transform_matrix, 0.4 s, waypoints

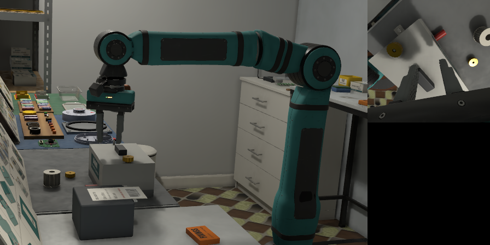R 582 43 137, 0 0 -100, 96 -29 0, 36. Base. Camera 708 1407 465, -22 -95 -20, -98 21 6
matrix: 0.287 0.958 0.003 0.582 0.958 -0.287 -0.004 0.043 -0.003 0.004 -1.000 0.137; gripper: 0.036
base: 0.000 0.000 0.000

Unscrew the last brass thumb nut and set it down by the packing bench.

matrix: 0.861 0.508 -0.002 0.545 0.508 -0.861 0.001 0.084 -0.002 -0.002 -1.000 0.136
